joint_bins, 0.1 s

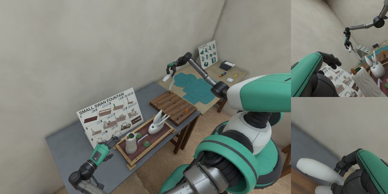R joints 61 33 -25 75 36 -85 13, 649 -313 237, 0 -2 -100, 100 -4 0, 20, tips 15 28 124, 24 63 126, 6 63 125, -10 40 59, -21 40 53. L joints 36 65 -36 54 160 -94 -103, 454 399 160, 20 -74 -64, -17 62 -77, 83, tips 15 2 125, 24 -96 126, 7 -96 125, -10 -41 66, -22 -39 59. Torso joints 312. Base. Camera 81 559 889, 52 -53 -67, -69 -72 4

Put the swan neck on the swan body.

131 124 126 135 126 119 135 14 128 128 128 128 128 128 128 128 128 128 129 127 128 128 127 128 128 128 128 128 128 128 220 128 128 128 128 128 128 128 128 128 128 128 128 128 128 128 128 128 128 128
